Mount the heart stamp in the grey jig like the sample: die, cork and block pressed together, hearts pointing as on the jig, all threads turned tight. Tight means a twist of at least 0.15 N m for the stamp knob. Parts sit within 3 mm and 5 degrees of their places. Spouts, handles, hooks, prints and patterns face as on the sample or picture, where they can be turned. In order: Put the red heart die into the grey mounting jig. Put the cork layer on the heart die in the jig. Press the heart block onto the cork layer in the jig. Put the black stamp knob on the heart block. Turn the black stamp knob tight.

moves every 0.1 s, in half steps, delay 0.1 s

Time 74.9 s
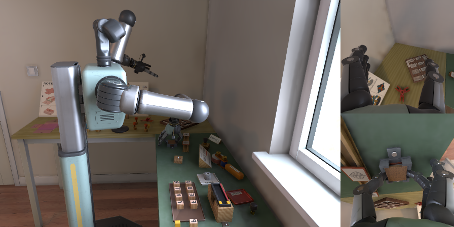C518 R504652571494594534400497492044t500467645i523578645m500529646r477579645e529572477 L465559675575540553548523415126t500576645i523426647m500426647r477426647e436475598

Rt500492500i500517491m500512501r500516490
Rt500496500i500516490m500511501r500516489
Rt500499500i500513490m500502500r500512491
Rt500501500i500506495m500498500r500508494
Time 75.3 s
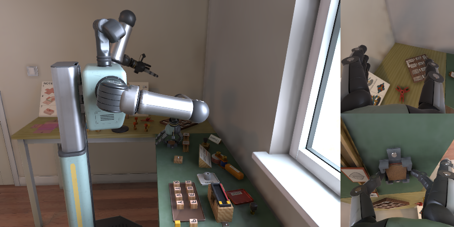C518 R504652571494594534400497492061t500461645i523595636m500540647r477596634e529572478 L465559675575540553548523415126t500576645i523426647m500426647r477426647e436475598

Ri500504497r500506495
Rr500503498
Ri500504497r500502498
Ri500504496r500501499
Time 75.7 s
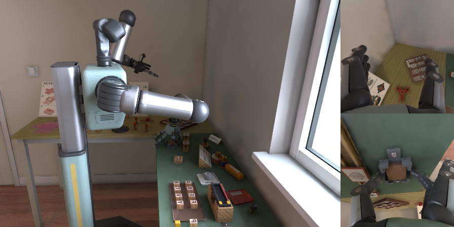C518 R504652571494594534400497492058t500461645i523598633m500537647r477602629e529572478 L465559675575540553548523415126t500576645i523426647m500426647r477426647e436475598

Ri500504496
hold
R500496498r500501500
R500494498
R500488496
R498482496
R498466496
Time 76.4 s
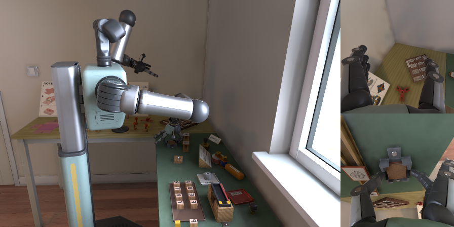C518 R504650571494594534400497492058t500461645i523598633m500537647r477603629e529571477 L465559675575540553548523415126t500576645i523426647m500426647r477426647e436475598

R500448496
R503438484500502496500
R506436462500504492500e511446479
R509446437497508490500e512430465
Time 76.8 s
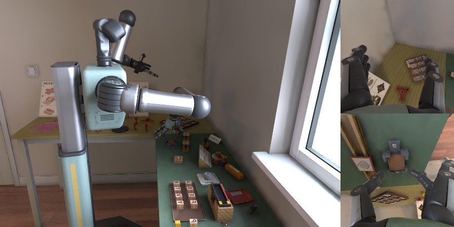C518 R505639569497594534400499493058t500461645i523598633m500537647r477603629e531563475 L465559675575540553548523415126t500576645i523426647m500426647r477426647e436475598

R513458413495512488500e513422447
R517476399495512490500e508436429
R520492393496512496500e504464416
R520506391496512500500
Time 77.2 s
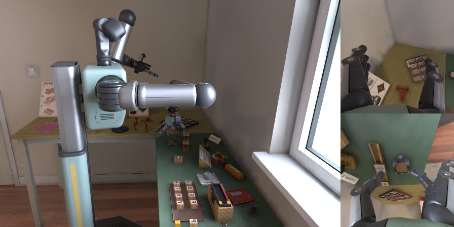C518 R508632550507595531400507501058t500461645i523598633m500537647r477603629e533550459 L465559675575540553548523415126t500576645i523426647m500426647r477426647e436475599

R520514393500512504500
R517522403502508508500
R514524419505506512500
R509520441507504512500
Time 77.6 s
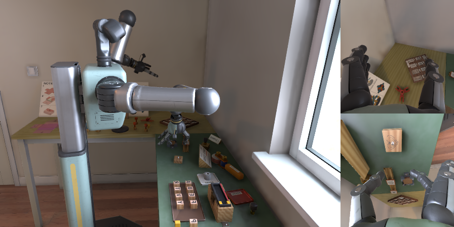C518 R512636528505595531400503508058t500461645i523598633m500537647r477603629e529554434 L465559675575540553548523415126t500576645i523426647m500426647r477426647e436475598

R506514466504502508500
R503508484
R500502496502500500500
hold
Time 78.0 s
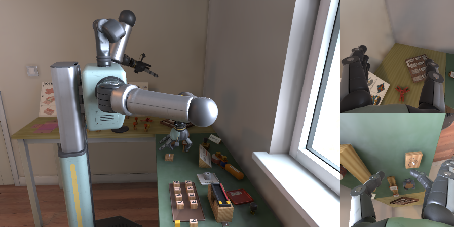C518 R514638522501594534401497510058t500461645i523598633m500537647r477603629e526557426 L465559675575540553548523415126t500576645i523426647m500426647r477426647e436475598

R498498498
hold
R490498503496500500500
R476498509492500500500
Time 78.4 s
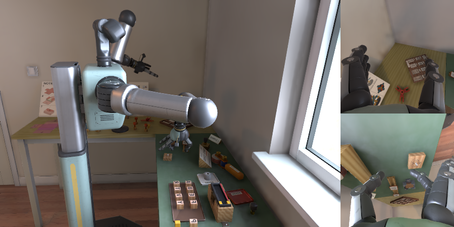C518 R513638522501594534401498510058t500461645i523598633m500537647r477603629e527557427 L465559675575540553548523415126t500576645i523426647m500426647r477426647e436475598

R459498520486500503500
R437498529480500503500
R437496529480500501500e522468617
R453498521484500501500e511454596
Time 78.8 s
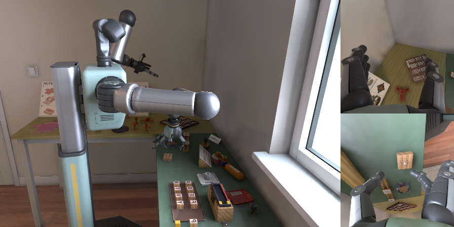C518 R502638527499598522401497510058t500461645i523598633m500537647r477603629e532553447 L465559675575540553548523415126t500576645i523426647m500426647r477426647e436475599

R474498509490500501500e503462558
R490500501
hold
hold
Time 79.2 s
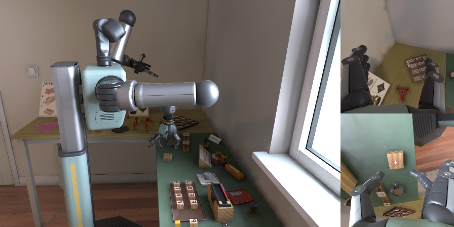C518 R499638528499598517401497510058t500461645i523598633m500537647r477603629e533548454 L465559675575540553548523415126t500576645i523426647m500426647r477426647e436475599

R498498498
R498502498m500499500
R500508498500498500500t500504500i500503497m500493499r500499501
R500520496t500501500i500504496m500498500r500499500
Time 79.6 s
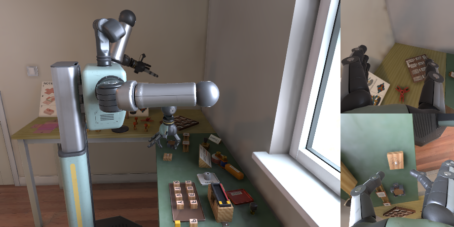C518 R499639528499598517401497510056t500462645i523598633m500536647r477603629e533549454 L465559675575540553548523415126t500576645i523426647m500426647r477426647e436475599

R500532496t500503499m500497499
R500538496t500501500i500504496m500501500r500501499
R500538498r500504496
R498536498r500504496
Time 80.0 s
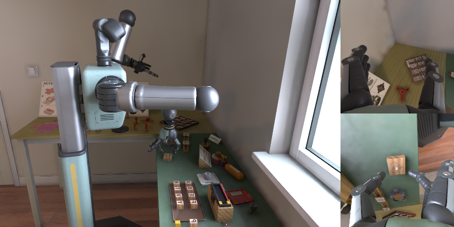C518 R499647528498598517400497509052t500464645i523598634m500534646r477600631e533554454 L465559675575540553548523415126t500576645i523426647m500426647r477426647e436475599

R498528498
R498520498r500502498
R498510498i500504496
R498504498r500502498
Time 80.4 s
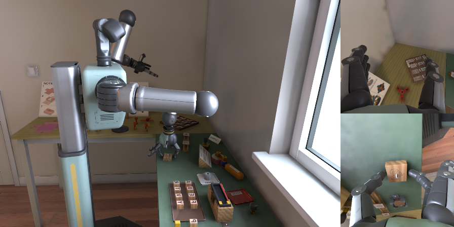C518 R499652528499598517400497509052t500464645i523597634m500534647r477599632e533558455 L465559675575540553548523415126t500576645i523426647m500426647r477426647e436475599

hold
hold
Ri500504497
Rr500503498
Rt500504500i500505495m500497500r500505496
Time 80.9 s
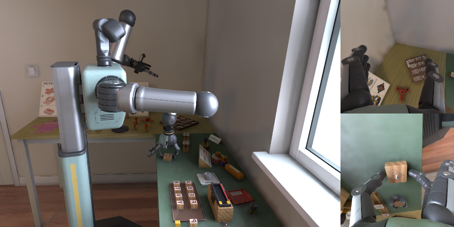C518 R499652528499598517400497509052t500464645i523598633m500534647r477598633e533558455 L465559675575540553548523415126t500576645i523426647m500426647r477426647e436475599

R500500500t500507500m500493500
Rt500510500m500490500
Rt500503499m500496499
Rt500508498i500502498m500489497r500499501
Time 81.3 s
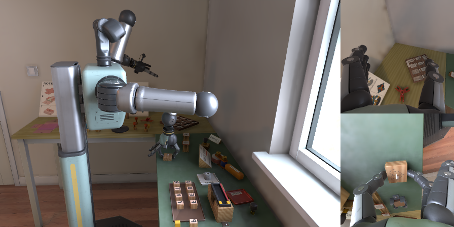C518 R499652528499598517400497510042t500469645i523598633m500529647r477601630e533558455 L465559675575540553548523415126t500576645i523426647m500426647r477426647e436475599

Rt500513496i500499501m500480493r500496503
R500494498t500516495i500496503m500476492r500493506
R500482498i500495504r500493505
R500464502t500517496i500495504m500476493r500494505
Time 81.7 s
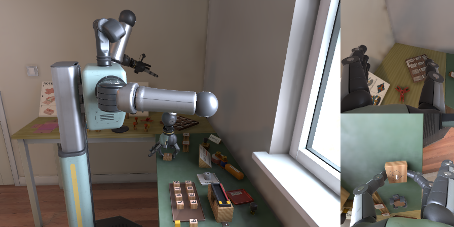C518 R499651528499598517400497509039t500470644i523594636m500527646r477596635e533557455 L465559675575540553548523415126t500576645i523426647m500426647r477426647e436475599

R498446504500498498500t500516496i500494504r500493505
R499436522502496496500i500496503r500493504e501450518
R505438548502494494500e498448546
R506448574502492494500i500497501m500476492r500496502
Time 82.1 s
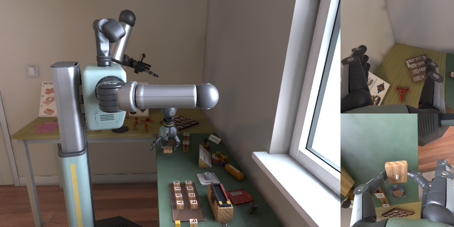C518 R500638534501598518400500507039t500471644i523590640m500527646r477587641e533548460 L465559675575540553548523415126t500576645i523426647m500426647r477426647e436475599

R509468594502490496500i500499500r500494503
R510490606502488496500i500499500r500493504
R512510608502488498500i500495503
R509522600502488502500
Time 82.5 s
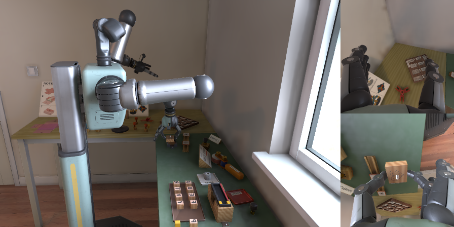C518 R502636556502598519400502498039t500471644i523587641m500527646r477581644e530546479 L465559676575540553548523415126t500576645i523426647m500426647r477426647e436474599

R508526584500488506500
R507522562498492506500
R504516536498496504500
R501508516
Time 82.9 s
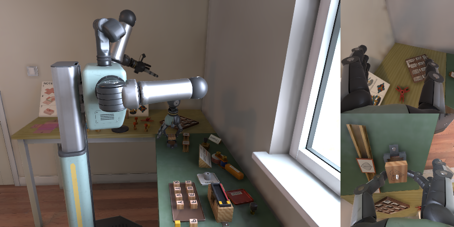C518 R504641571496598517400497492039t500471644i523582644m500527646r477579645e527550491 L465559675575540553548523415126t500576645i523426647m500426647r477426647e436474599

R500500504500498500500
R500498498
hold
hold
R500504498e500496500
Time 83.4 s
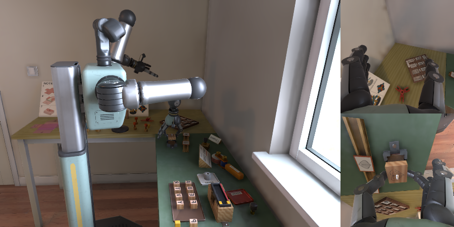C518 R504641572496598517400497491039t500471644i523582644m500527646r477579645e527550491 L465559675575540553548523415126t500576645i523426647m500426647r477426647e436474599

R500512498 Le504504500
R500518498
R500524498
R498526498
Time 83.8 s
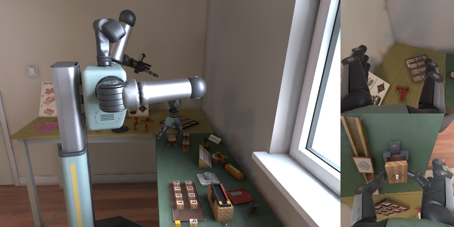C518 R504644572496598517400497491039t500471644i523582644m500527646r477579645e526552492 L465559675575540553548523415126t500576645i523426647m500426647r477426647e436475599

R498518498
R498512496
R500506496
R500502498
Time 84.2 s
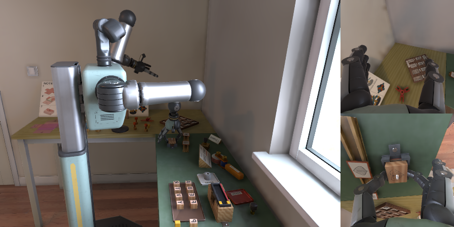C518 R504649572496598517400497491039t500471644i523582644m500527646r477579645e526554492 L465559675575540553548523415126t500576645i523426647m500426647r477426647e436475599

hold
hold
hold
Rt500524492i500501499m500464484r500501499
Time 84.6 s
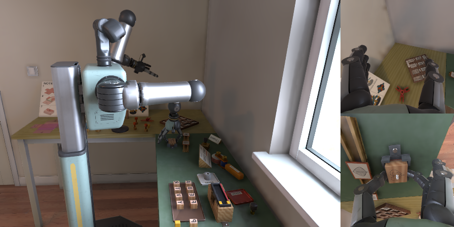C518 R504649572496598517400497491039t500471644i523582644m500527646r477579645e526554492 L465559675575540553548523415126t500576645i523426647m500426647r477426647e436475598

R498502498t500533486m500453474
R498504498i500500499r500499500
R498508498t500534485i500498501m500452473
R498510498i500496502
R498514496t500533486i500496502
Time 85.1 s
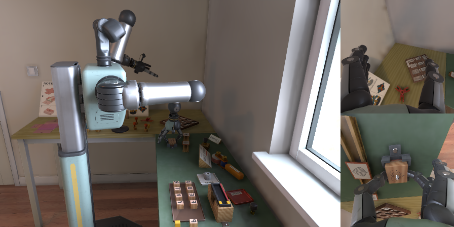C518 R505649572496598517400498491038t500472644i523581644m500527646r477579645e526554492 L465559675575540553548523415126t500576645i523426647m500426647r477426647e436475599

R498516496
hold
R498516496
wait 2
R498512496t500518495m500473491
R498508496t500500501m500499500
R498506496t500499500m500500501
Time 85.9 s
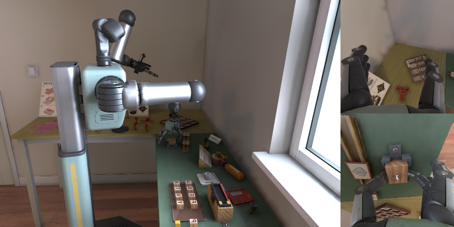C518 R505649572496598518400498491039t500471644i523578645m500528646r477579645e526554492 L465559675575540553548523415126t500576645i523426647m500426647r477426647e436475599

R498502496
R498500496t500499499m500499500
R498496498m500500499
R498496498t500496500i500502499m500504499r500502499
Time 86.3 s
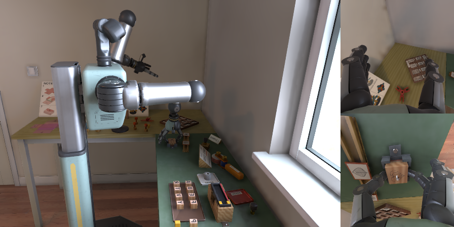C518 R505649572496598517400497491043t500469644i523578645m500530646r477579645e526554492 L465559675575540553548523415126t500576645i523426647m500426647r477426647e436475598

R498494498t500492501i500513493m500507500r500512493
Rt500492501i500514492r500514492
R500492498t500495501i500514492r500514492
R500484496i500513491r500511492
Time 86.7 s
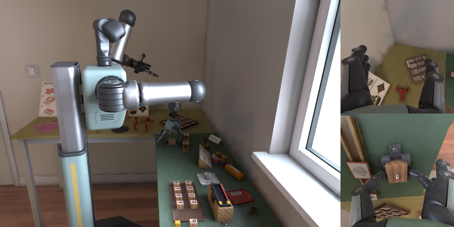C518 R505648572496598517400497491056t500462645i523591638m500536646r477592637e526554492 L465559675575540553548523415126t500576645i523426647m500426647r477426647e436475598

R500474496i500510492r500510492
R500454494500502500500
R501438490502504498500i500504496r500505496
R512434471504508492500
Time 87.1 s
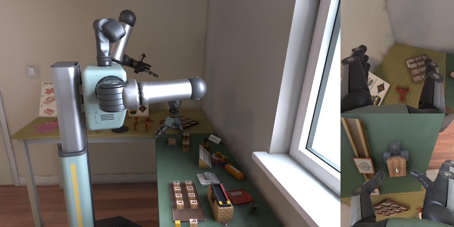C518 R505639571497598518400498493057t500461645i523598633m500536646r477601630e527548490 L465559675575540553548523415126t500576645i523426647m500426647r477426647e436475598

R523440449505514488500i500504496
R536454424509520483500
R545472405509526483500
R550488393507530484500e511466407
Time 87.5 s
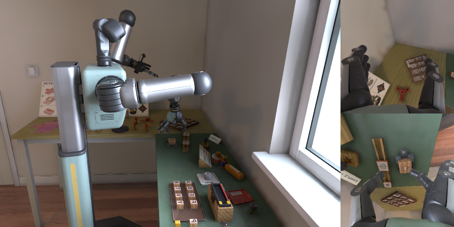C518 R513629556511597523401509508057t500461645i523598633m500536646r477602629e531542474 L465559675575540553548523415126t500576645i523426647m500426647r477426647e436475598

R554496391505530486500e503458408
R552498393502530492500i500504496e503478400
R554498389500530498500e497496398
R554500391498528500500e492502394
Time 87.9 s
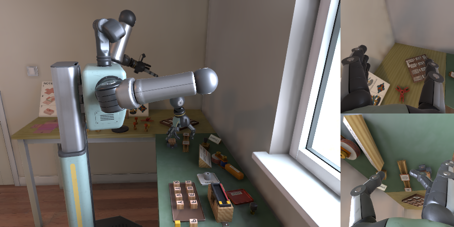C518 R525629532522595521406516530057t500461645i523597634m500536646r477602629e531537452 L465559675575540553548523415126t500576645i523426647m500426647r477426647e436475599

R556500391498530500500e485502399
R556500391498530500500
R554500391498530500500i500504496
R554500391498530498500
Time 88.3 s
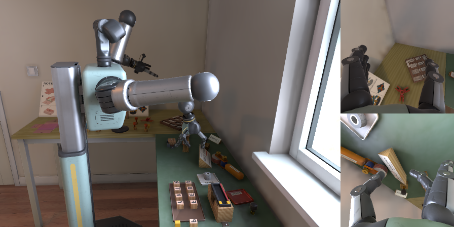C518 R537629509526595515415515550057t500461645i523597634m500536646r477602629e526538429 L465559675575540553548523415126t500576645i523426647m500426647r477426647e436475598

R554498391498530498500
R554498393498530498500e460506418
R554500393498528498500i500504497e458506428
R556500391498530498500e456514430
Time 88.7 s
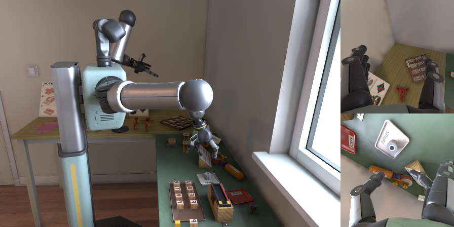C518 R549629485530595508428517568057t500461645i523597634m500536646r477602629e517540410 L465559675575540553548523415126t500576645i523426647m500426647r477426647e436475599

R554500393500530498500e455514436
R556498393500530498500i500504496
R556498391500530498500
R554500393502528498500i500504497
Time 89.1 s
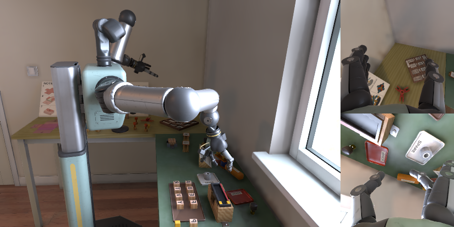C518 R562629461531595501445517582057t500461645i523599632m500536646r477602629e507544397 L465559675575540553548523415126t500576645i523426647m500426647r477426647e436475599

R554502393506528498500i500502498
R553510397512526499500i500504496
R549518401516524499500i500502498
R542524416518520499500
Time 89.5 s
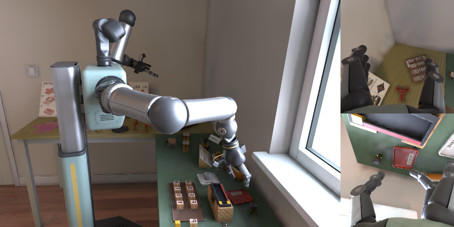C518 R574632438532595503463509592057t500461645i523602629m500536646r477602629e497549389 L465559675575540553548523415126t500576645i523426647m500426647r477426647e436475599

R533524434518514499500
R520518457512510499500
R511508477508506498500
R504502494
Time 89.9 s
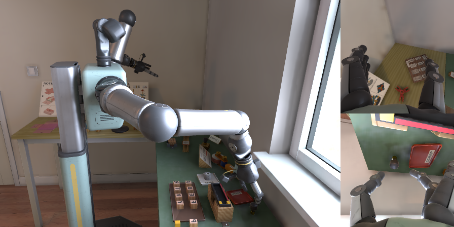C518 R579636427532594510470500596057t500461645i523603629m500536646r477602629e493552386 L465559675575540553548523415126t500576645i523426647m500426647r477426647e436475599

hold
hold
hold
hold
hold
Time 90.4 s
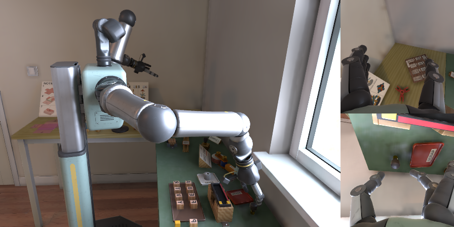C518 R579636427533594510471500596057t500461645i523603629m500536646r477602629e492552385 L465559675575540553548523415126t500576645i523426647m500426647r477426647e436475599

R496498502
R496498504
hold
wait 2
R506500500t500504500m500497501
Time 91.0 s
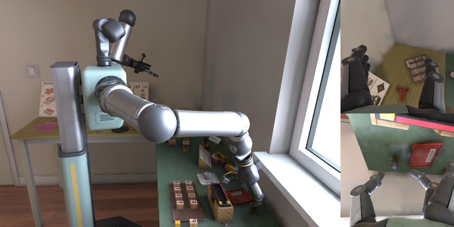C518 R579636428533594510471500596057t500461645i523603629m500536646r477602629e492552385 L465559675575540553548523415126t500576645i523426647m500426647r477426647e436475599

R512504497t500505500m500495501
R512510497t500505500m500495500
R510516497t500502500m500499500
R506520500t500508499i500498502m500489498r500498502
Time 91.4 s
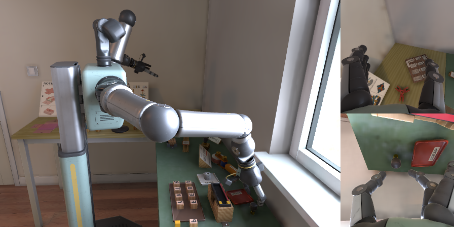C518 R582639427533594510470500596049t500466645i523603629m500532647r477602629e495552387 L465559675575540553548523415126t500576645i523426647m500426647r477426647e436475599

R500522500t500502500i500500501m500499500r500501500
R496522500t500505499i500499501m500493499r500500501
R496520500t500499500i500500499m500503501r500501499
R498518500
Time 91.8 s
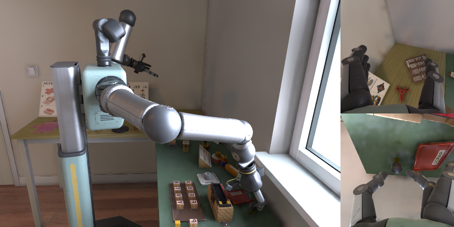C518 R582644427533594510471500596040t500469645i523601631m500527646r477602630e496553387 L465559675575540553548523415126t500576645i523426647m500426647r477426647e436475599

R498516500t500499500i500503497r500501499
R498512500i500502498
R498506500
R498502500
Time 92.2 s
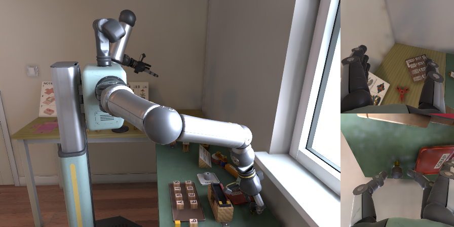C518 R582647427533594510471500596044t500469645i523599633m500530647r477603629e496554388 L465559675575540553548523415126t500576645i523426647m500426647r477426647e436475599

R498500502
Ri500503498
hold
R498498500i500504496
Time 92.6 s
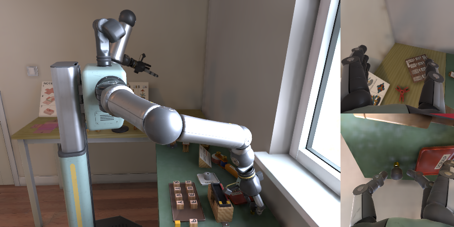C518 R582647427533594510471500596044t500469645i523600632m500530647r477603629e496554388 L465559675575540553548523415126t500576645i523426647m500426647r477426647e436475599

hold
Rt500501501m500498500
Rt500505501m500494500
Rt500508500m500491500
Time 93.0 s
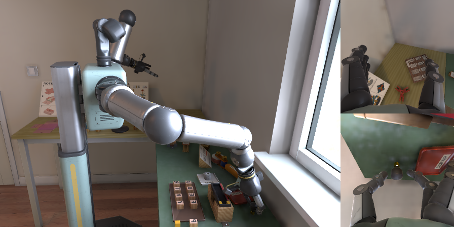C518 R582648427533594510471500596041t500469645i523602629m500528647r477603629e496554388 L465559675575540553548523415126t500576645i523426647m500426647r477426647e436475599

Rt500511500m500489500
Rt500512500m500489500
Rt500504499i500499501m500495498r500499501
Rt500507498i500497503m500490496r500495504
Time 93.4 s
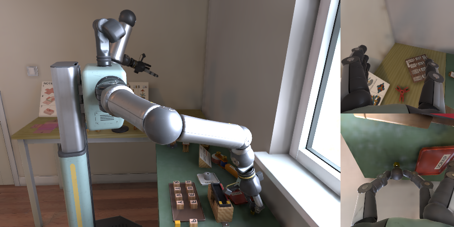C518 R582647427533594510471500596023t500479646i523602629m500519647r477603629e496554388 L465559675575540553548523415126t500576645i523426647m500426647r477426647e436475599

Rt500510496i500494505m500483493r500494505
R498496500t500511496i500494505r500494505
R498486500t500511496i500494505r500494505
R498472502i500494505r500494505
